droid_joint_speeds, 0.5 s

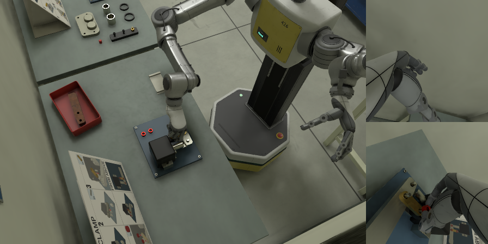R joints 69 31 -68 98 55 -54 -2, 689 65 89, 35 -7 -94, 19 98 0, 5, tips 17 37 122, 18 66 123, 7 49 68, -11 46 60. L joints 91 122 -56 136 -112 91 -23, 447 479 442, 89 2 -45, 10 -98 15, 104, tips 9 10 133, 25 -112 135, 6 -113 135, -11 -113 131. Torso joints 717. Base. Camera 1030 559 1282, -30 -38 -87, -81 59 3

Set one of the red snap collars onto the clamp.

[-0.02, -0.01, -0.01, -0.01, -0.02, 0.02, 0.00, 1.00, 0.000, -0.002, 0.000, 0.000, 0.002, 0.001, 0.000, 0.000, 0.000, 0.000, 0.000, 0.000, 0.00, 0.00, 0.00, 0.00, 0.00, 0.00, 0.00, 0.00, 0.000, 0.000, 0.000, 0.000, 0.000, 0.000, 0.000, 0.000, 0.000, 0.000, 0.000, 0.000, 0.000, 0.000, 0.000, 0.000]
